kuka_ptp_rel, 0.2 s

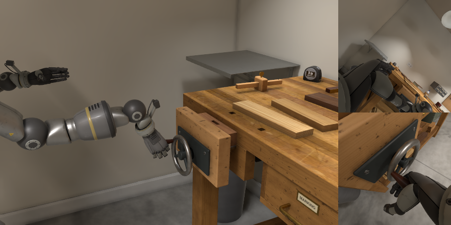R joints 61 -17 17 66 164 73 -102, 797 -92 784, 34 66 -67, 35 -75 -56, 23, tips 13 11 105, 18 46 101, 4 46 99, -11 46 98, -22 47 90. L joints -11 36 19 137 90 -12 39, 506 228 1004, 47 -88 4, -87 -47 -13, 81, tips 13 10 103, 18 -89 104, 3 -89 105, -11 -90 102, -24 -88 86. Torso joints 177. Camera 365 -1137 1335, 38 86 -35, 91 -41 -1

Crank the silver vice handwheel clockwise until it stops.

R: GRIP(9.6)
R: SET_index({index_x -1.5, index_y -9.1, index_z -7.4})
R: SET_middle({middle_x 0.3, middle_y -7.8, middle_z -8.8})
R: SET_ring({ring_x 0.7, ring_y -8.2, ring_z -7.5})
R: SET_little({little_x 3.6, little_y -6.6, little_z -4.8})
L: PTP_REL {A1 -0.02, A2 -0.01, A3 0.02, A4 0.01, A5 0.05, A6 -0.01, A7 -0.04}
